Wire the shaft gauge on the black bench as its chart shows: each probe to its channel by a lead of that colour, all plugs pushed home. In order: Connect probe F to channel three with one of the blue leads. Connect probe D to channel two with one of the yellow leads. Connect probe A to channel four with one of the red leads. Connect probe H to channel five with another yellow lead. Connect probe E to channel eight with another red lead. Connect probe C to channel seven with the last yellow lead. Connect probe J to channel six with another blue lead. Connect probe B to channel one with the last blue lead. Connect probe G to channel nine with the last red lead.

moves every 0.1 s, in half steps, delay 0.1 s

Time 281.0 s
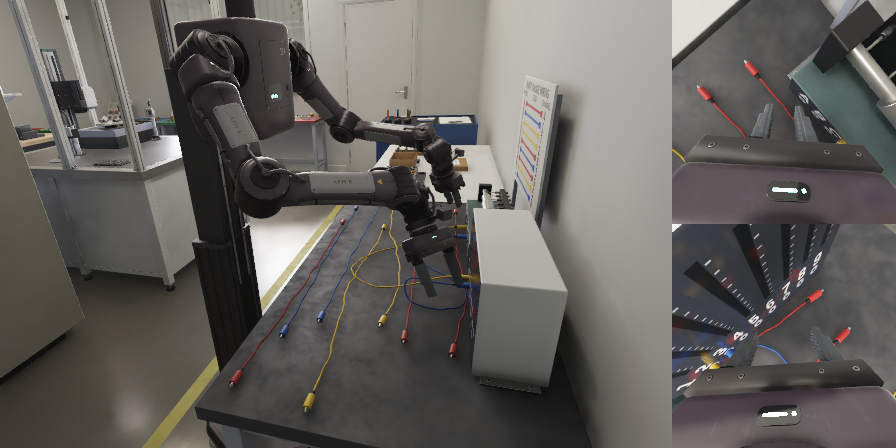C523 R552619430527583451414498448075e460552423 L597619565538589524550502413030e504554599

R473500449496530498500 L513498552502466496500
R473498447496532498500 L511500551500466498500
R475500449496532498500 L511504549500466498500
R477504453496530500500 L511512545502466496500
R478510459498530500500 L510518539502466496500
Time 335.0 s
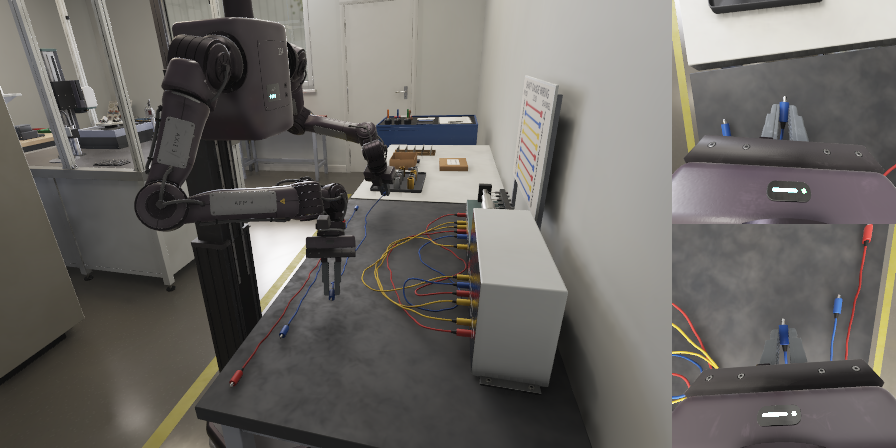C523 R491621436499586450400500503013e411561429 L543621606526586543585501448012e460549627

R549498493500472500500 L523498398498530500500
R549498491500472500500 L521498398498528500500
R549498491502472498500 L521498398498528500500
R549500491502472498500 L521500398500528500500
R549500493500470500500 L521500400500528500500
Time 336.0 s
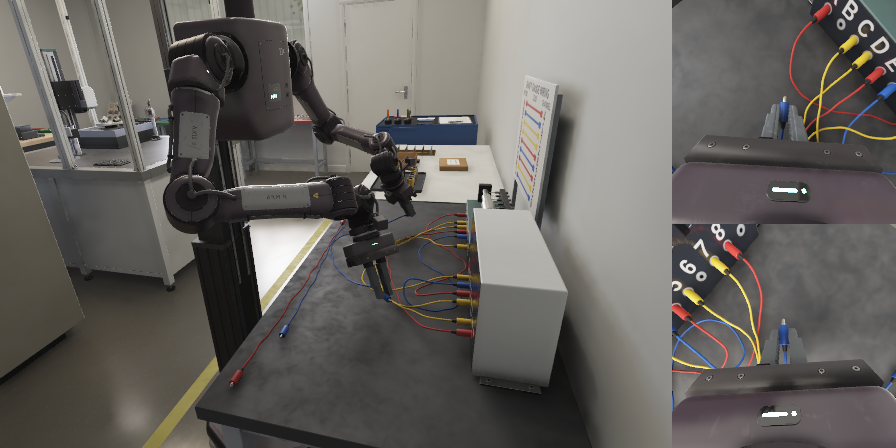C523 R521621432525586457414500450013e429557418 L557621549544587523545501411012e489557611

R549498493500472500500e543476476 L523498400498528500500
R551498491500472500500 L523498400498528500500
R551498493500472498500 L521498400498528500500
R549498493500472498500 L521498400498530500500
R547498495500472500500 L520498402500530500500
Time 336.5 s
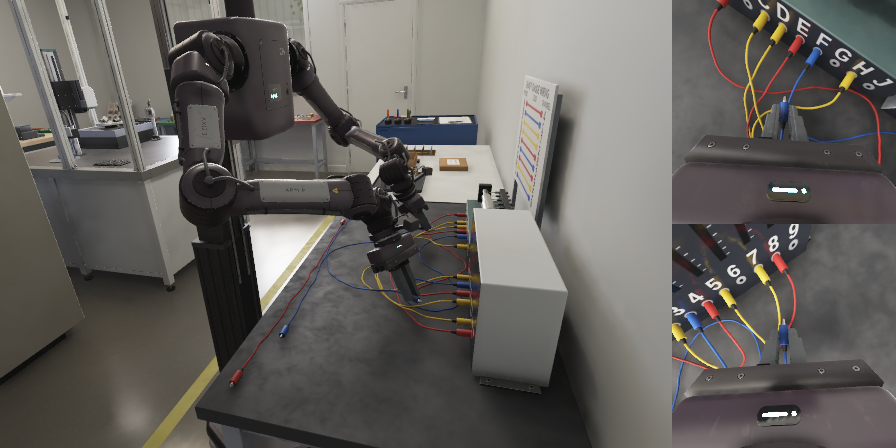C523 R535621429536587465430500428013e438551413 L563622520549587510519501402012e503556595

R543496494500472500500 L517498411500528500500e543484438
R541498496502472498500 L516498423498528500500e538480448
R535502496500472500500 L517502437498528500500e530478461
R530506497500472500500 L517506452498528500500
R526514497500472500500 L519514468498528500500
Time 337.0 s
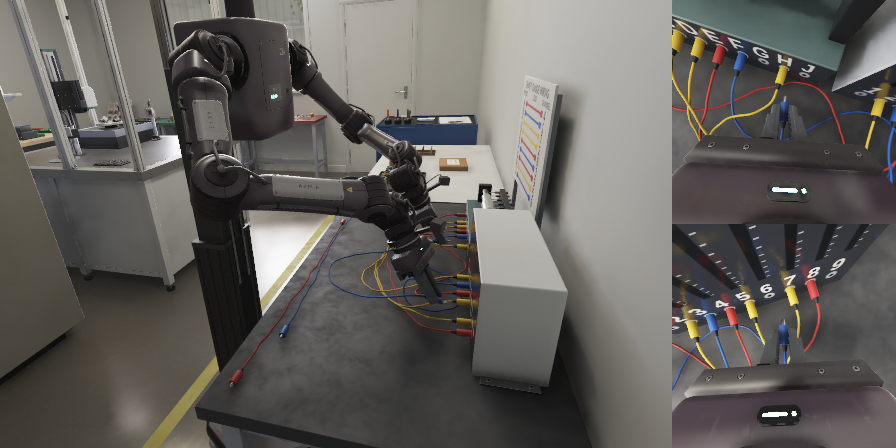C523 R547622427544587476452500412013e445547410 L569622498550587496491501400012e514552580

R527520495500472498500 L522522482500528500500
R523522496500478498500 L519522490500522500500
R516518498500486500500 L517518496498514500500
R508512499 L510512499
R504504500 L504506502
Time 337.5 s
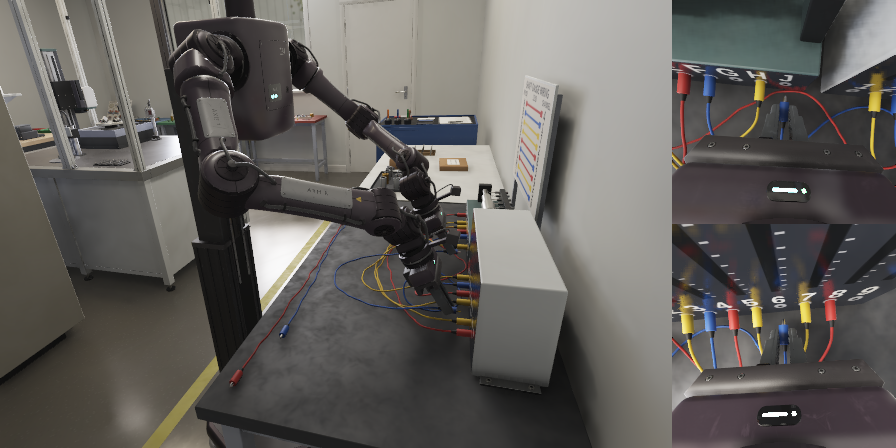C523 R554628426548587486471500404013e449546410 L575628493548586486472501404013e518548577

R502500502 L500502502500500500500
hold
R498498502
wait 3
R498498504 L498498504
L497498506
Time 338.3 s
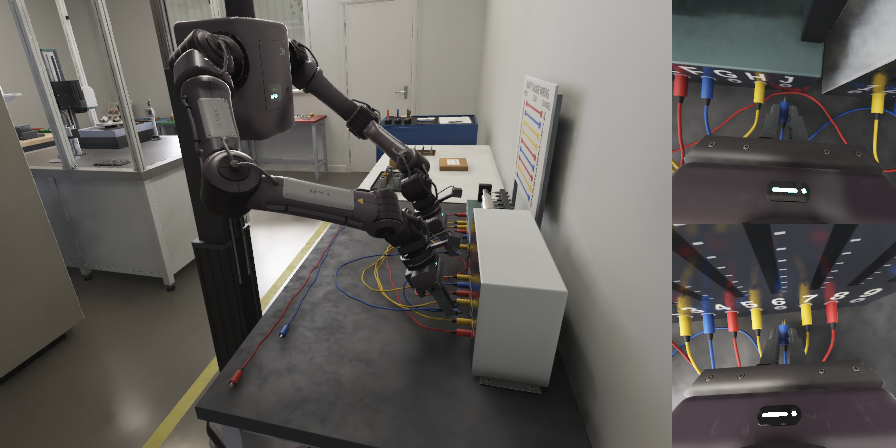C523 R554629426548587486471500404013e450546411 L575629493548587486472500404013e518548577

R498496504
hold
hold
hold
R506498499 L504494498502500504500
R514498497 L511492495501500506500
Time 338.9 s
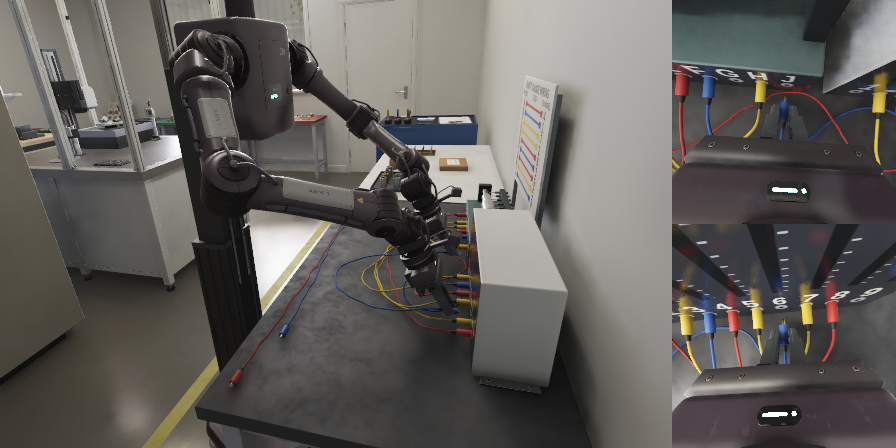C523 R554628426548587486471500404013e449546411 L575629493548587486472501404013e518548577

R516498498 L515494495501500506500
R517498496 L516498498
R518496498 L517498496
R519496496 L519496496
R523496494 L523498494
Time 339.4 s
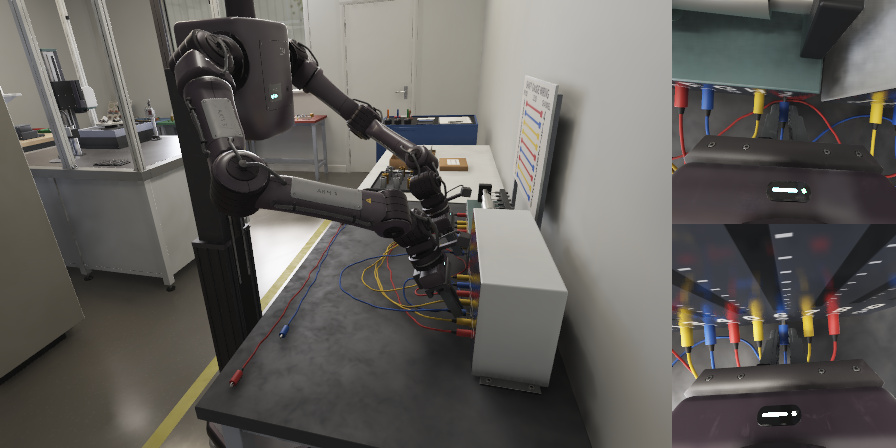C523 R558629425547587486471500404013e453546412 L579628492544589488472501404013e519547572

R527498493 L527498493
R527498493 L527498493
R525498493 L525498493
R519498494
hold
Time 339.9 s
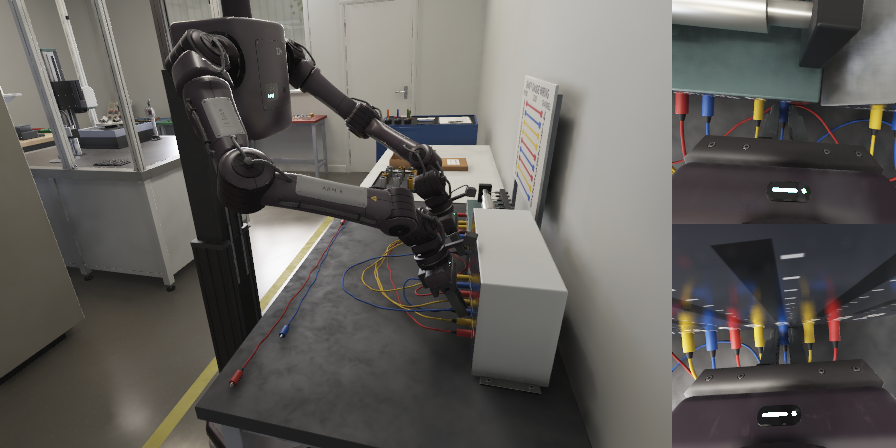C523 R560628424546588486471500404013e457546415 L581628491543589488471501404013e519546568

hold
R512498497 L512498497
R504498498e493494491 L506498499
R500498500 L502498500
R498498502 L498498502
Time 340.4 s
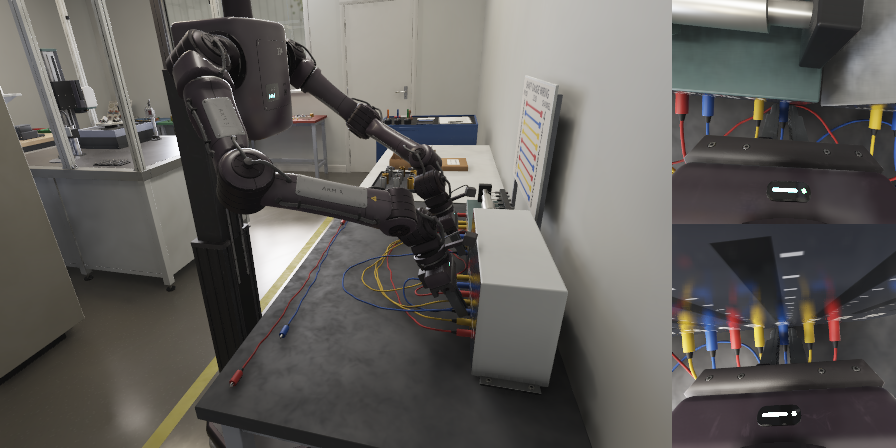C523 R560628424547587486471500404013e456546414 L581628491543589488471501404013e519546570

hold
hold
R498498502500500498511 L500498502498500498511
hold
hold
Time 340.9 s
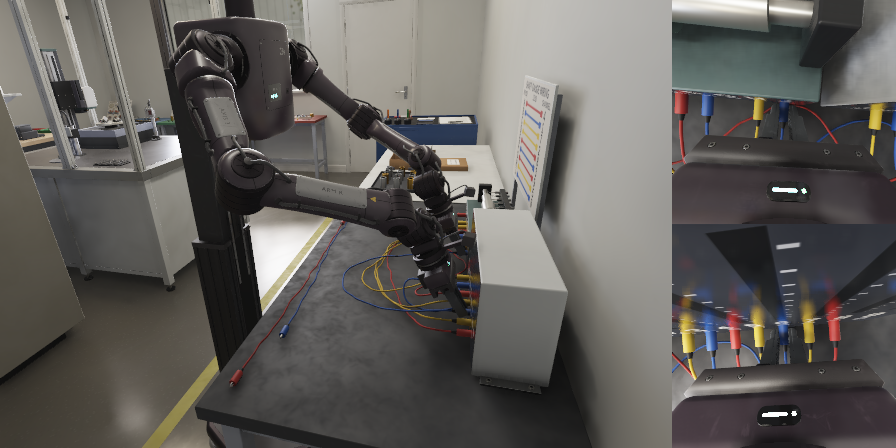C523 R560628424547587486471501404013e455546413 L581628491544589487472500404013e519547571

hold
R498498502
hold
hold
L498498502
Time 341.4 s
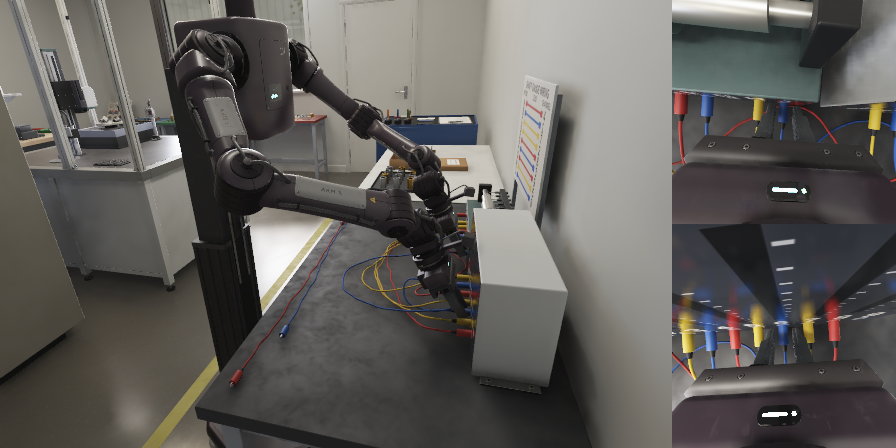C523 R560628424548587486471501404024e455546413 L581628491545588487472500404024e519547572

L498498502
hold
hold
R494490503 L494490503
R487480505 L487480507e505494507
R477468508498504500500 L477468512500496500500e505496515
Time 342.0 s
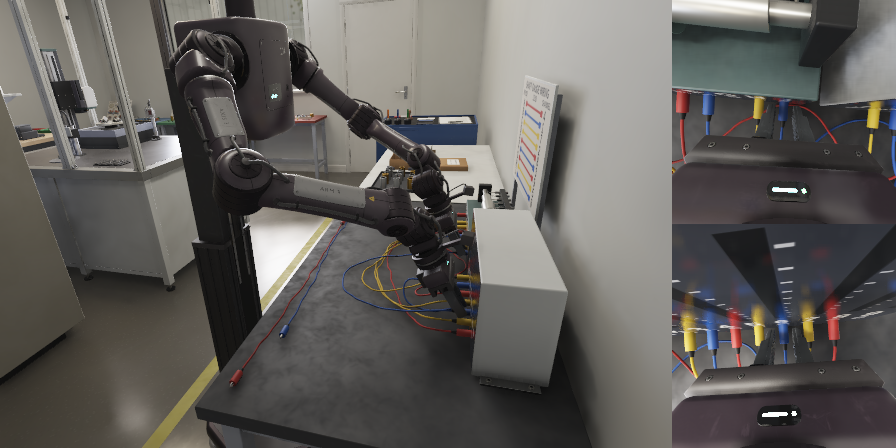C523 R560627424548587486471501404024e454546412 L580627491545588487472500404024e519547572

R467460509498512500503 L470460519500488500503
R459464508500520500500 L466466535500480500500
R453476505500526500500 L465478549500474498500
R443490504500530500500 L459490566502472498500
R435496505500530500500 L455496582502470500500
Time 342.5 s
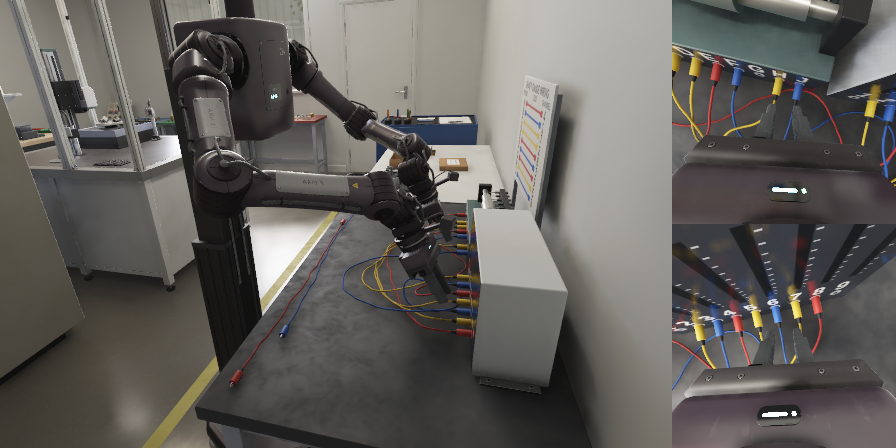C523 R549619426545586478455500411027e447545409 L572619500547588495488500401026e517549580

R429500505500528500500e466504496 L452500592500470500500
R425500502500530500500e466502496 L448500597500470500500
R423498502500530500500e464506500 L447500599500470500500
R423498504500530502500e463510504 L448500597502470498500
R423500502500530502500e461512508 L447500599502470498500
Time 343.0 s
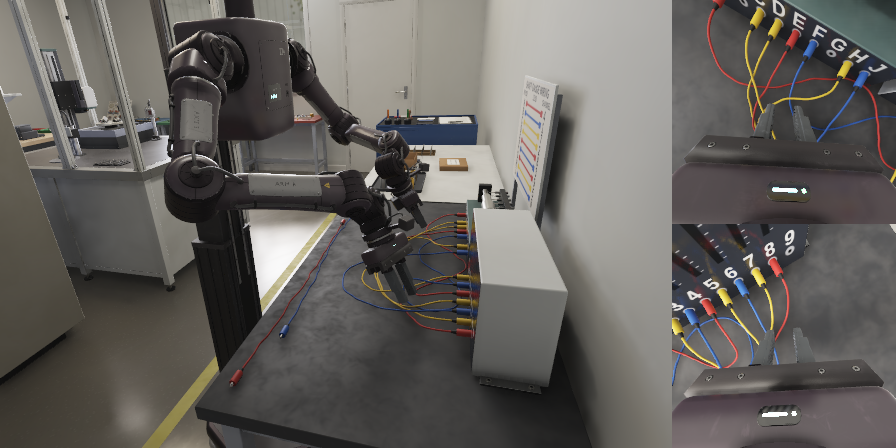C523 R529619426537587466431501427027e435546408 L558619526547588508517500401027e503555597

R423500502498528500500e459512512 L447500599500470500500
R423500504498528500500e456516514 L448502597500470500500
R423500504500530500500e454518519 L446502597502470500500
R423502502500530500500e451516523 L446502597502470500500
R423506502500530502500e451514523 L447504599502470500500
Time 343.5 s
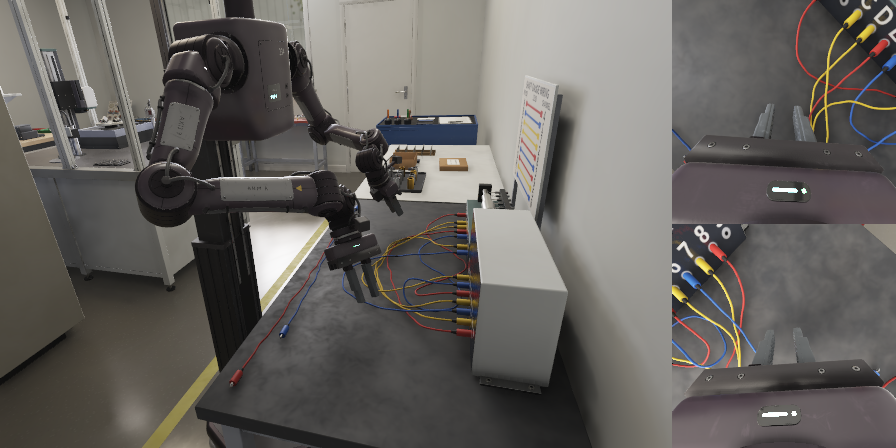C523 R508619427526587457414501450027e422549410 L543619553543588522544501410027e484557613

R423508502500530502500e452510521 L447508599502470498500
R423510502500530500500e454502515 L448510597500470498500e453454561
R423512502498530500500e455496511 L448512597500470500500e448450559
R421512502498530500500e457492512 L446512597502472500500e452442553
R421512502500530500500e457488508 L446510595502472498500e459436550
